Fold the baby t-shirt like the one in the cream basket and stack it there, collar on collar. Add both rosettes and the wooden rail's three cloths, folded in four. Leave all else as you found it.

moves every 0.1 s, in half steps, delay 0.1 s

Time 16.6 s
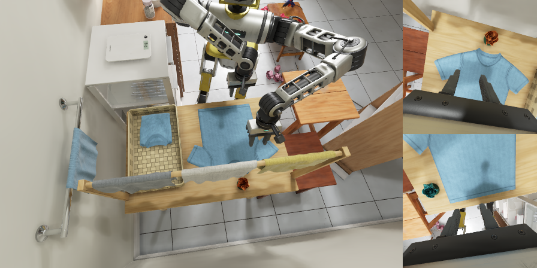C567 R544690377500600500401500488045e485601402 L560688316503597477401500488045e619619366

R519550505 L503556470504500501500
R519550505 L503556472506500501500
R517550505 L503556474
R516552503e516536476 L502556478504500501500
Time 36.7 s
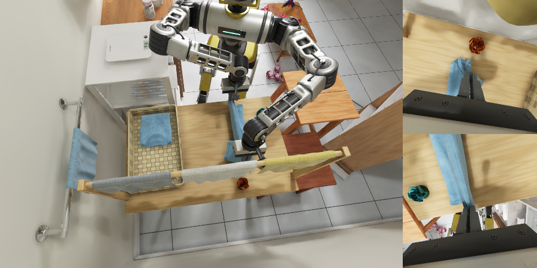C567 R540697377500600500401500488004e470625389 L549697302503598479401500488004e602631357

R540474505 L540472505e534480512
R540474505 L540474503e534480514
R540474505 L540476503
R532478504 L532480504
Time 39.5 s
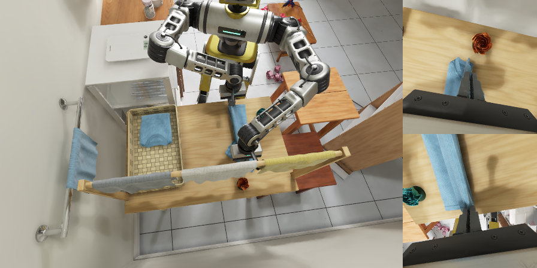C567 R539709377507600501401508488004e467632387 L548709302510598480401508488004e597635356

R466524496501500492500 L466524496501500494500
R464524496501500494500 L464522496501500494500
R464522496499500496500 L464522496501500494500
R462520495501500496500 L462520495501500494500
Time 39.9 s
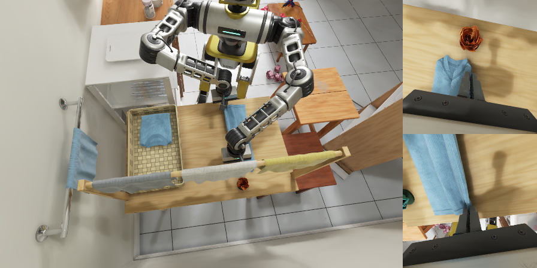C567 R531715376513599502402513488004e458635389 L541714301515597481402512488004e586640355

R460516495501500494500 L460516495499500494500
R462512495501500492500 L462514495499500494500
R468510496501500494500 L470510495501500494500
R478508498501500496500 L478506496501500496500
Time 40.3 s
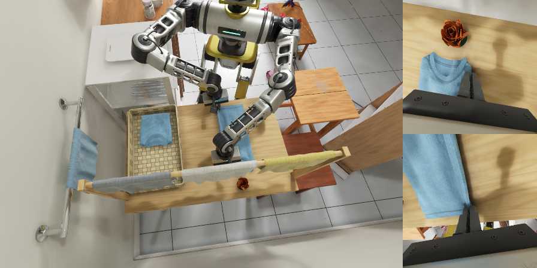C567 R523718375517598502402517488004e449638393 L532718300519596481402517488004e574646357

R488504498 L488502498
R496500499 L496500499
hold
hold
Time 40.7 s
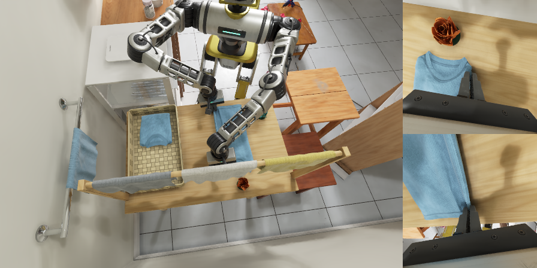C567 R520719374519598502403519488004e446640395 L529719300521596482403519488004e568649358

hold
R498500500500500500505 L498500500500500500505
R496498499500500502512 L494498499500500500512
R494498499 L492498499500500502500
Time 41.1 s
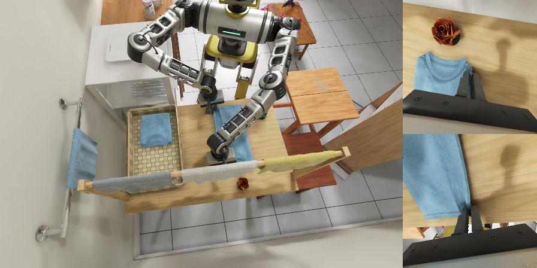C567 R520719374519598502403519488016e446640395 L529719299521596482403519488016e568649358

R494498499500500502513 L494498499499500504513
R492488499499500506500 L494490501499500506500
R494476499499500508511 L494476501499500508511
R504460501498500510500 L500458500498500510500e528462493
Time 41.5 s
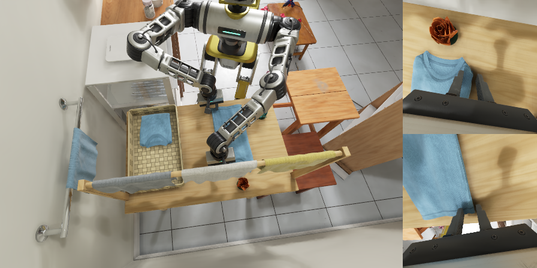C567 R518717374515599502402515488040e446638395 L528717299518597481402516488040e569649358

R510450502500500512505 L508448499500502512505e542456491
R512452502500508510500 L516450501500508510500e552458493
R508460499501516506500 L520462503501516508500e552466493
R500468498501526504500 L521470506501526506500e554470495
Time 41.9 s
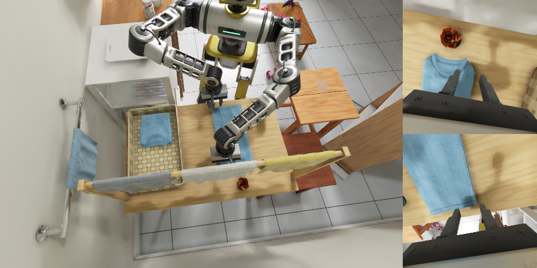C567 R520708374508600501401508492045e450631394 L530707300509598480401508492045e577640357

R497472495502534500500 L523474508501532504500
R495476491504536501500e499480508 L522476512502536502500
R494478489504536501500e501480506 L524478514502536502500
R494480487504536499500e501484506 L526480515501536504500
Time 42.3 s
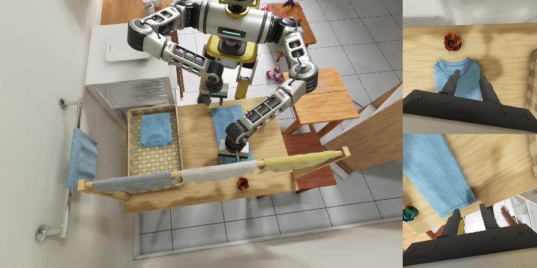C567 R520702373507600501402507516045e450627396 L535701302502598479401505516045e589635356

R494482487502536498500e497488508 L526484517504536503500
R495486485502536500500 L525486521504536503500
R495488483502536500500 L523488522502536502500
R497492481504536499500 L525492521502536502500
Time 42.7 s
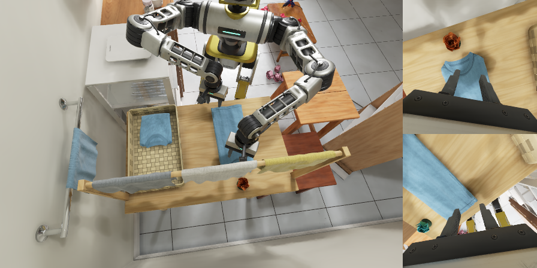C567 R518698370508600501410507542045e450624397 L540698306493598482409502542045e600632357

R499494482504536499500 L523496520502536502500
R501498480502536500500 L522498524499536506500
R504500476502536500500 L520498526499534508500
R507500471502534500500 L520500528499534508500
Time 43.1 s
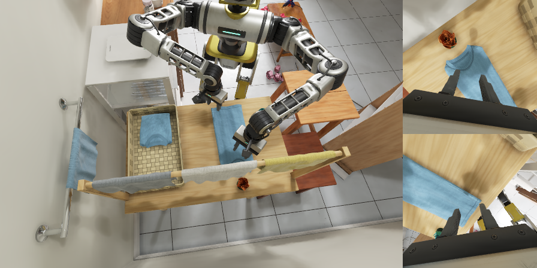C567 R518697366508600501425506565045e451623397 L545697311486598484424499565045e611633359

R506502465502534500500 L517502531497536508500e546504514
R509502461504534501500 L518504536496536510500e551504519
R509502459504534501500 L517502540496534510500
R512504455502534500500 L517504542497534508500
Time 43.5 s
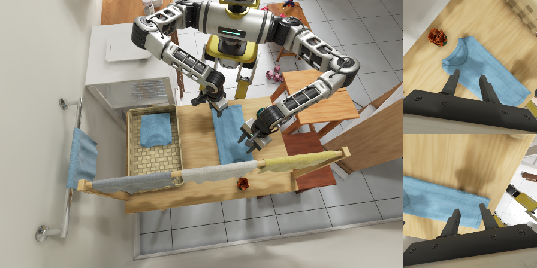C567 R520697358509600502444503583045e456624394 L549697318475596487444497583045e622634362

R510504453502534500500 L515504541497536508500
R510502453502536500500e533502485 L517504542499536508500
R512502455502534500500e533502487 L517502540499534508500
R510502465502526500500 L513502533499528508500
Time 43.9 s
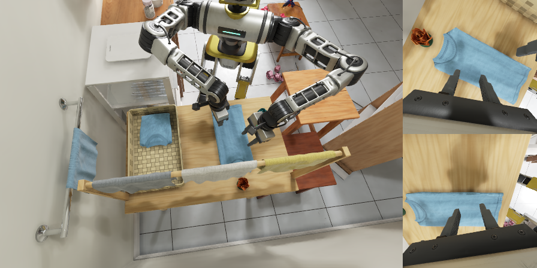C567 R522698348508600501468502595045e462625391 L552698327467594492468497595045e632637366

R506502477502518500500 L508502522499520506500
R502500486500510500500 L504500511
L501500504500502500500
hold
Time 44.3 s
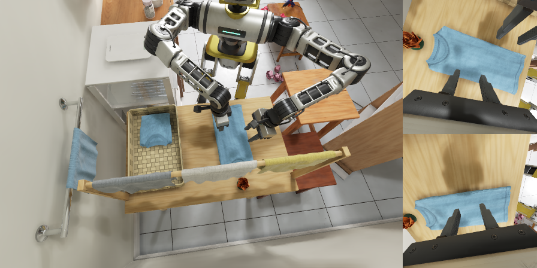C567 R524698343508600501479500598045e467626389 L554698331463593495480497598045e637639369

hold
R501508496500502500500 L501510506500502502500
R502518490500504502500 L502520514498504502500
R505532485500506502500 L502532525497506504500
R505540483500508502500 L500538533497508506500
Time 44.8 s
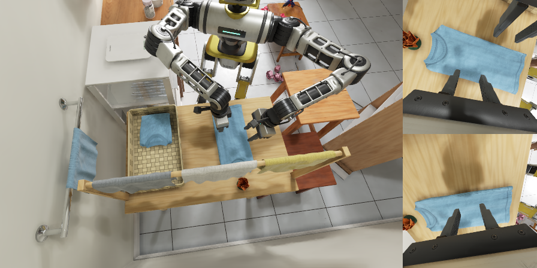C567 R524700342508600501480500598045e467627388 L554700333462592495481497598045e638640370

R505544483499510504500 L502544533495508505500
R505544485499508504500 L501544527495506503500
R502548486500506502500 L501546518498504502500e506510503
R500550490 L500544512500502502500
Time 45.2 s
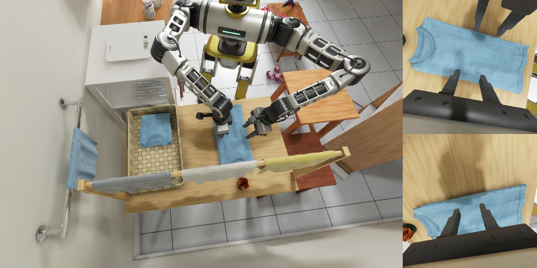C567 R525709339506600501487500599045e472633386 L554709339459591495486500599045e641645372

R501542494 L499536508
R502530498 L499528506
R500516498 L500514502
hold
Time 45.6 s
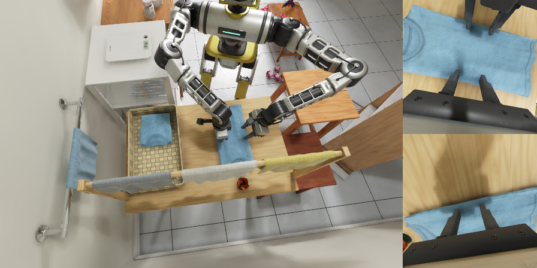C567 R525718337505600501488500599045e474638384 L554717341458591495487500599045e641647371

R500500500
hold
L500500500
R500504500 L500506500
R500510500 L500510500
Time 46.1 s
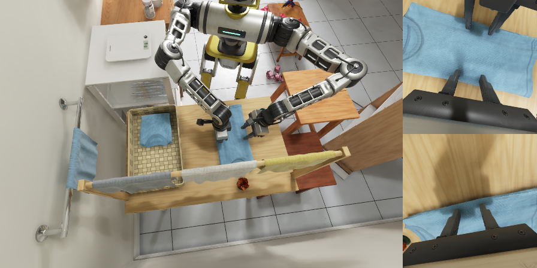C567 R525719337505600500488500599045e474639384 L554718341458591495487500599045e641647371

R500512500 L500512500
R500510500 L500512500
R500506500
R500504500
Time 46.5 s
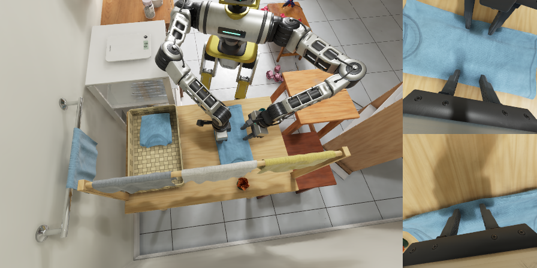C567 R525721337505600500488500599045e474640384 L554720341458590495487500599045e640648371

hold
hold
R500504498500500500495 L501504496500500500494
R501504494500500500490 L501504494500500500490
R501504492 L501504494
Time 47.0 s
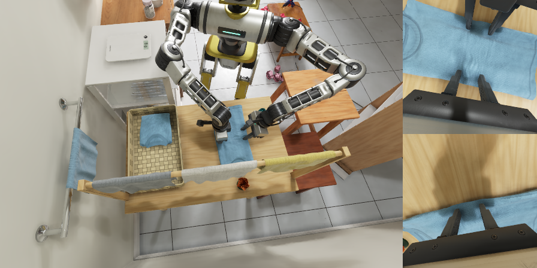C567 R525721337505600500488500599035e474640384 L554720341458590494487500599035e640648371

R501504492500500500493 L501504492500500498492
R499504492 L501504492
R499504494500500500494 L501502492500500500495
R501504494 L501504492
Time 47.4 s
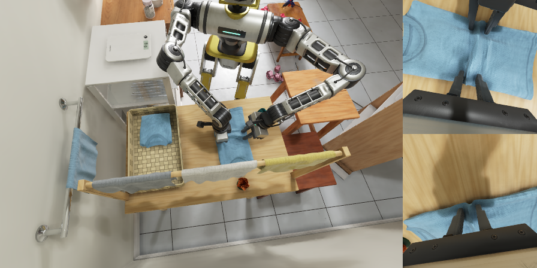C567 R525721335505600500488501599022e475641384 L554720339458591494487500599022e640648371

R501504494502500500494 L501504492500500500494
R501504492 L501504492
R501504492500500500494 L503504492502500498494
R501504492 L503504492
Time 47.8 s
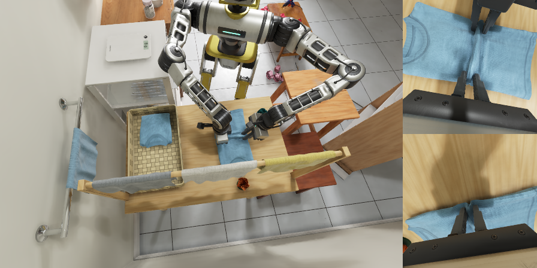C567 R526721334505600501488500599011e476642384 L554720338458590494488500599011e640648371

R499504494 L501504492500500500497
hold
hold
R500504498500500500495
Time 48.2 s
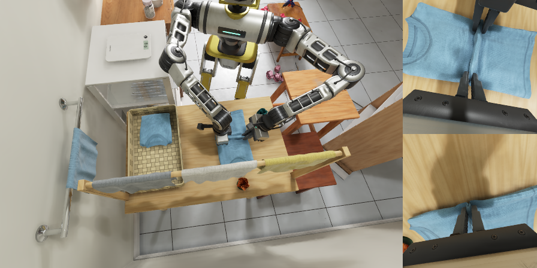C567 R526721333505600501488500599010e477642383 L554720337458590495488500599008e639648370

R501504496500500500495
L503504496
hold
hold
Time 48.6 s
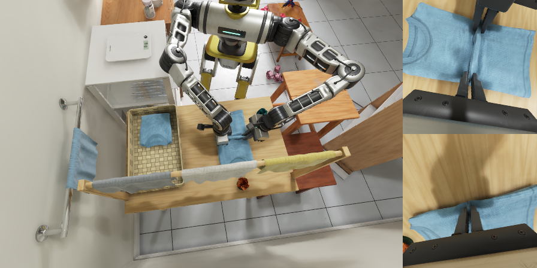C567 R526721333506600501488500599007e477643383 L554720337458590495488500599008e639648370

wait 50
R498494498 L501494496
R499484494498500502500 L503482494498498498500
R500468490496500501500 L502468490496498499500
R502458490494500499500 L502458490494498499500
